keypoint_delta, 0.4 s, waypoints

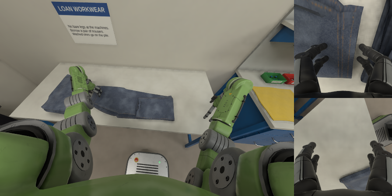R 445 611 314, 0 100 0, -58 0 -82, 126, tips 19 -74 146, 18 74 146, -18 75 146, -18 -74 146. L -461 701 521, 5 100 0, -100 5 9, 76, tips 19 46 147, 18 -46 146, -18 -46 146, -18 46 146. Base. Camera 730, 0 82 57, 100 0 0

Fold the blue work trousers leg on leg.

R500500500t500501500i500500500m500500500r500500500 L500511500496500500504500499t500500500i500500500m500500500r500500500 B500500500
